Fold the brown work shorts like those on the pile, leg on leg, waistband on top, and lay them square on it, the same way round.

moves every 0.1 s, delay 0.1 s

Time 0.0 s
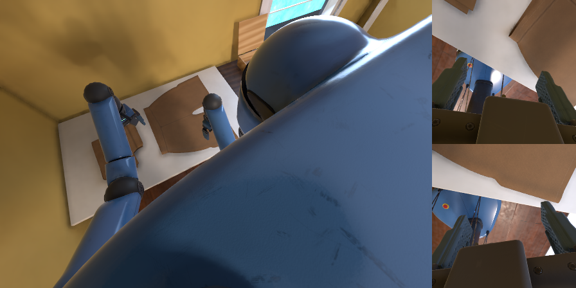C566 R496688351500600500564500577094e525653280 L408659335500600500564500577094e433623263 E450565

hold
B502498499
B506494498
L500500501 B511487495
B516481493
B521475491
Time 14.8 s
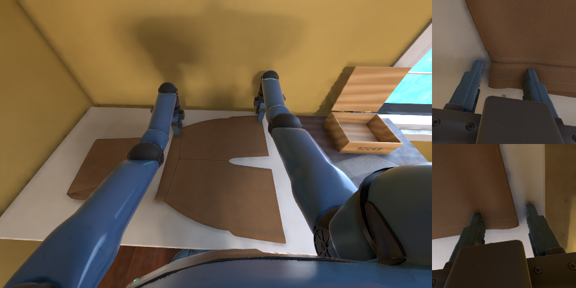C552 R561659419500600500505500600056e555597339 L450659394500600500495500400051e447603314 E488552

R500503501 L500503501
R500503500500500500495 L500503500501500500495
R500503499 L500503498
R500503498501500500493 L500503497500500500476
R500503497 L500503497
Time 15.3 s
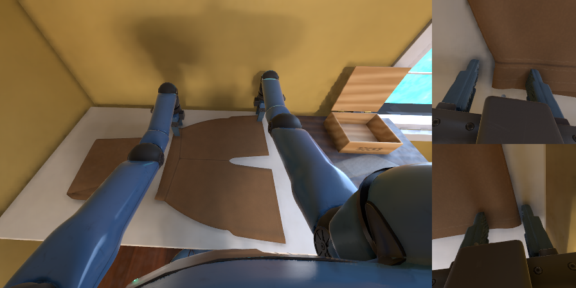C552 R561659419500600500505500600046e555597339 L450658393500600501495501400065e447604313 E488552

R500503498500500500495 L500503497500500500477
R500503497 L500503498
R500503498500500500495 L500503499500500500494
R500503497 L500503498
R500503497500500500495 L499503497500500500495
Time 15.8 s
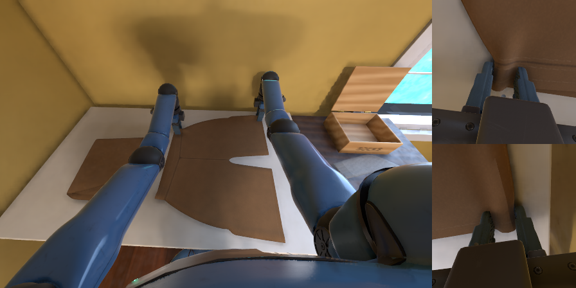C552 R561659417500600500505500600030e555602338 L450659392500600500495500400030e447607313 E488552

R500503497 L499503497
R500503497500500500494 L499503497500500500495
R500503497 L500503497
R500503497500500500495 L500503497500500500494
R500503497 L499503497
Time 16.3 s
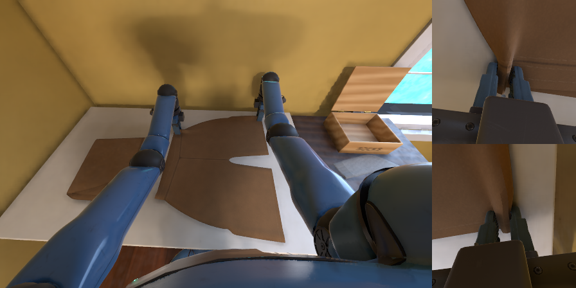C552 R561658416500600501505499600019e555605336 L450659391500600500495500400020e447609311 E488552

R501503497500500500495 L499503497500500500495
R501503496 L499503496
R500503496499500500493 L499503497500500500497
R500503497 L499503497
R500503497500500500495 L499503497
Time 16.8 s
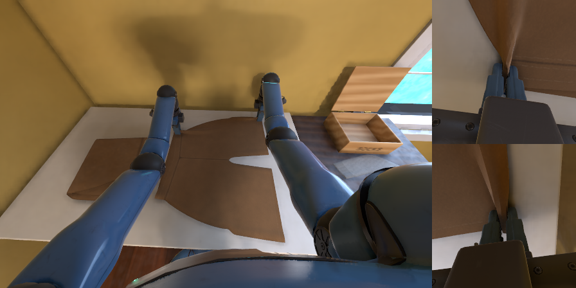C552 R561658414500600501505499600011e555608335 L450659389500600501495501400008e447612310 E488552

R500503496500500500495 L499503496
R500503496499500500495 L499503496
R501503496 L499503496
hold
hold
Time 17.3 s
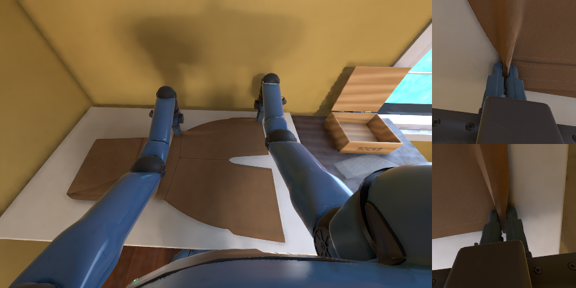C552 R560659413500600500504500600011e555610334 L450659388500600501495501400008e447614308 E488552

hold
hold
R500499497501500500500 L500500498
R500494495502500500500 L500497497501500500500
R500487495504500499500 L499494497504500500500
R500482495506500499500 L499490497506500500500
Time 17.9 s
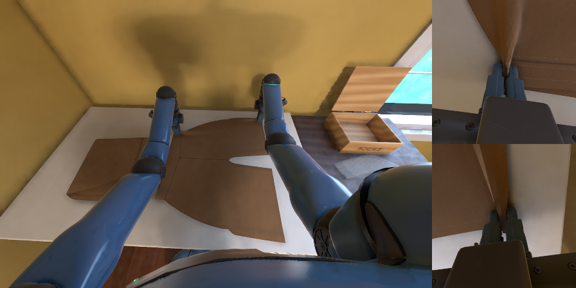C552 R560657411500600502504498600011e555613331 L450658386501600502495502400008e447615307 E488552

R500480494507500500500 L499488497507500500500
R500480494506500500500 L500488497507500500500
R500480494506500500500 L500489497507500500500
R500481494506500500500 L500490497507500500500
R500485494505500500500 L499492496506500500500
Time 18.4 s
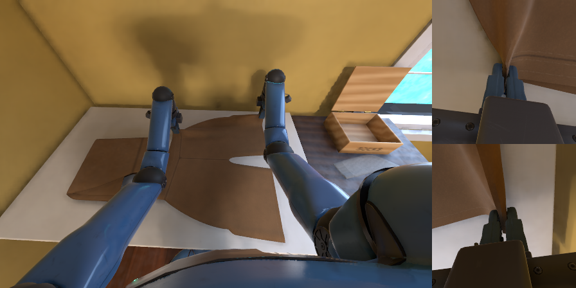C552 R560647409501599515504485599011e555620327 L449652385501599514495514401007e447623302 E488552

R500488496505500499500 L500494497504500500500
R500494498 L500496499
L500499500501500500500
hold
hold
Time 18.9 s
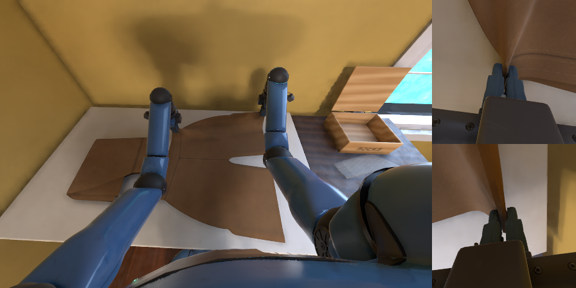C552 R560642407501598521504479598011e555623325 L449649384501598521495521402007e447626299 E488552

hold
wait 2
R500500500
Re500497498 Le500496499
Re500495497 Le499494497
Re500494496 Le499494497
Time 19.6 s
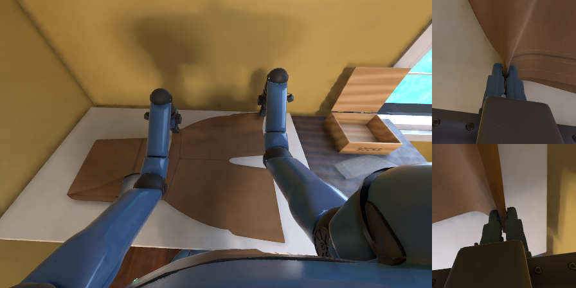C552 R560643407501598521504479598011e555624324 L449651384501598521495521402007e447627299 E488552

R500501499e500494496 L500501499e499493497
Re500493496 Le500492496
Re500492495 Le500490496
Re500490495 Le499489496
Re500489495 Le499488495
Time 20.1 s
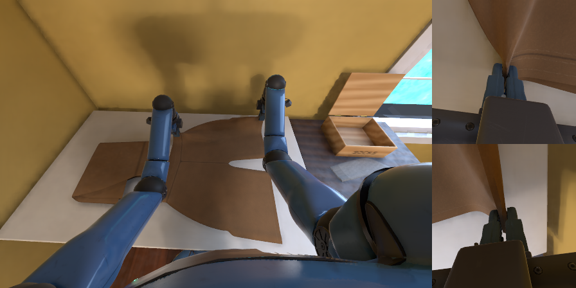C552 R560650407501598521504479598011e554627322 L449658384501598521495521402007e447629297 E488552

Re500488494 Le499487495
Re500487494 Le499485495
R500500500e500486494 Le499484495
Re500485494 Le499484496
Re500485495 Le499483496
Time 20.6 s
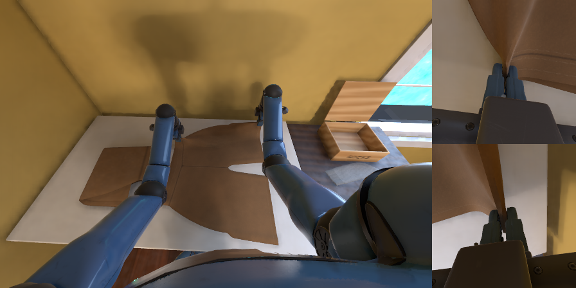C552 R560661407501598521504479598011e554630319 L449669384501598521495521402007e446632295 E488552

Re500485495 Le499483496
Re500484495 Le499483497
Re500484495 Le499482497
Re500483496 Le500482497
Re500483496 Le500481498
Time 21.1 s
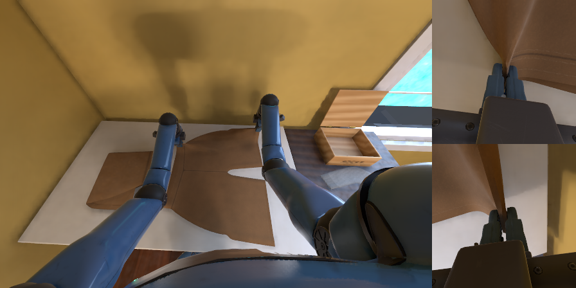C552 R560673407501598521504479598011e554633317 L449680384501598521495521402007e446634293 E488552

Re500483497 Le500481498
Re500483497 Le500481499
Re500482497 Le500480499
Re500481498 Le500479500
Re500481498 Le500479501
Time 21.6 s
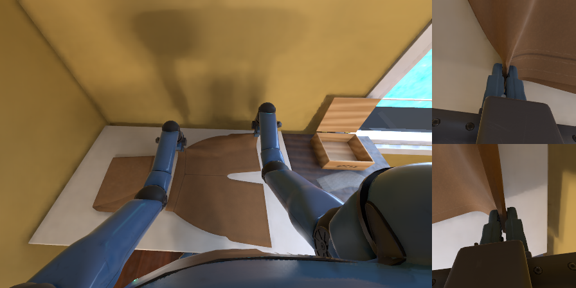C552 R560684407501598521504479598011e554634315 L449692384501598521495521402007e446635292 E488552

Re500481499 Le500479501
Re500484499 Le500482501
R500498500e500487500 Le500485502
Re500489500 L499498500e500487502
Re500490500 Le500489502
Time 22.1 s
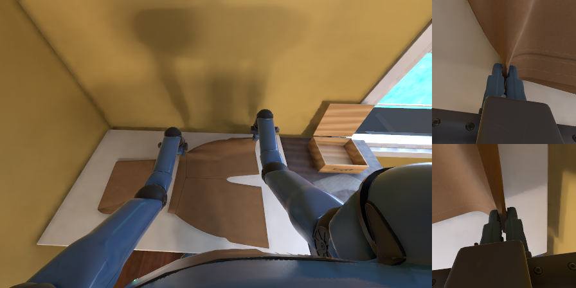C552 R560694407501598521504479598011e554634315 L449701384501598521495521402007e446634292 E488552

Re500492500 Le500491501
hold
Re500496500 Le500495501
hold
hold
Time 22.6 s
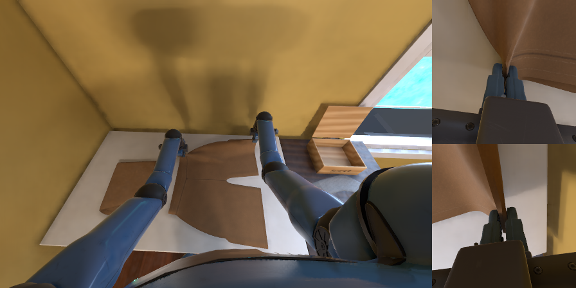C552 R560697407501598521504479598011e554633315 L449704384501598521495521402007e446633293 E488552

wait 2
R500499499
R500497499 L500499499
R500491496501500500500 L500496498501500500500
R500484493502500500500 L500493498502500500500
R500480491503500500500 L500491496503500500500
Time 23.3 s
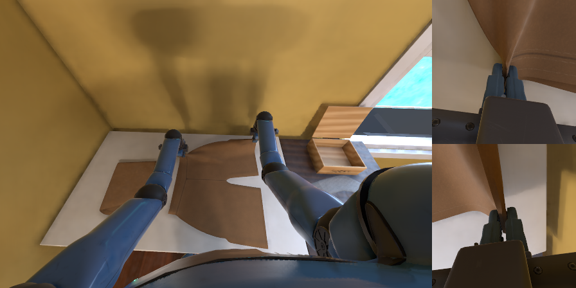C552 R560695406501598522504478598011e554634314 L449704384501598522495522403007e446633292 E488552

R500477489503500500500 L500491495503500499500
R499476486503500500500 L500490495503500499500
R499475485503500500500 L499489495503500500500
R499474483503500500500 L499489494504500500500
R499473480503500500500 L499489493504500500500
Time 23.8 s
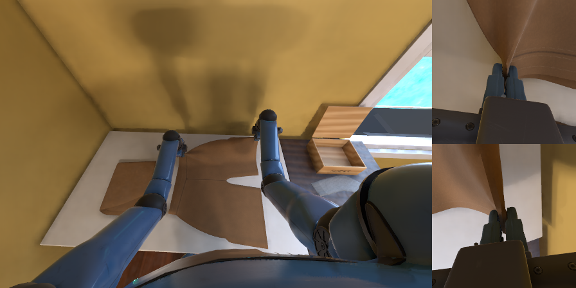C552 R560683400501596528504472596011e554641305 L449699382502596527495527404007e446639286 E488552

R499474478504500500500 L499489492504500500500
R499475476504500500500 L500488492504500500500
R499476475504500499500 L500489491504500500500
R499477474504500499500 L500490491504500500500
R498480474503500500500 L499491492504500500500
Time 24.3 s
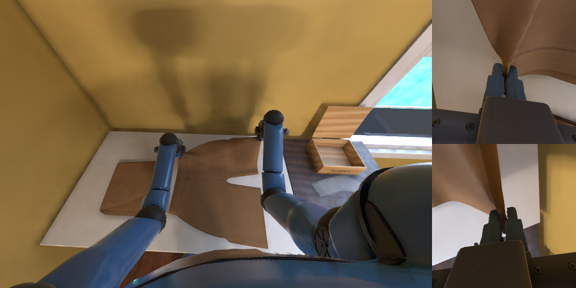C552 R559669388502594535504465593010e553647295 L449693377502594535495535406007e446644277 E488552

R499482474503500500500 L499491492504500500500
R499484474503500500500 L499491491504500500500
R499486474503500500500 L500492491504500500500
R499488476503500500500 L500493491503500499500
R499490478503500500500 L500494492503500499500
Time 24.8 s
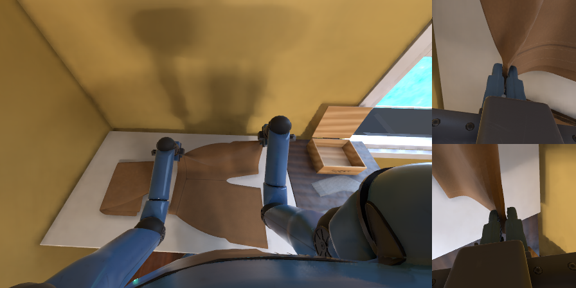C552 R559659373502591542504458591010e552652284 L449688373502591542495542409007e446649269 E488552

R499492481503500500500 L499495494503500500500
R499494485 L499497495
R500497491 L499497497501500500500
R500499497500500500500 L500499499
hold
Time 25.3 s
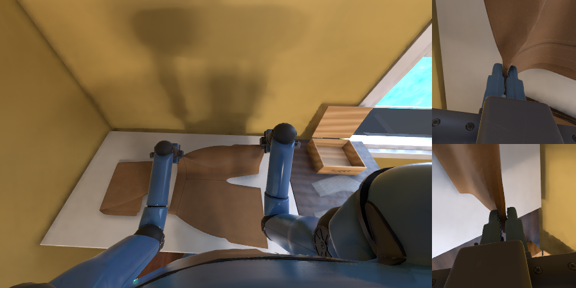C552 R558655364502589545504455589010e552654277 L449686370502589545496545411007e445651265 E488552

hold
hold
hold
hold
B499500500
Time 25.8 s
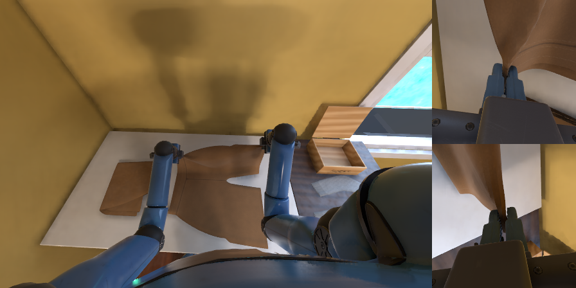C552 R558655364502589545504455589010e552654276 L449686369502589545496545411007e445651265 E488552

B492502500
B478506500
B464510500
B454512500
B448514500
